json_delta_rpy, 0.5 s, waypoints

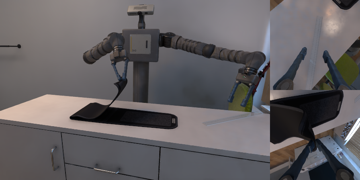R 673 -32 224, 51 22 -83, 7 95 30, 5. L 595 608 102, 19 -32 -93, -86 -51 0, 64. Camera 1559 168 391, -96 -14 -25, -14 99 1

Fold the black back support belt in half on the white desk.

{"right": {"position": {"x": 7.2, "y": 114.3, "z": -78.7}, "rotation": {"roll": 3.9, "pitch": -0.5, "yaw": -0.2}, "grip": 0.05}, "left": {"position": {"x": 0.0, "y": -0.1, "z": 0.1}, "rotation": {"roll": -0.1, "pitch": 0.0, "yaw": 0.0}}}
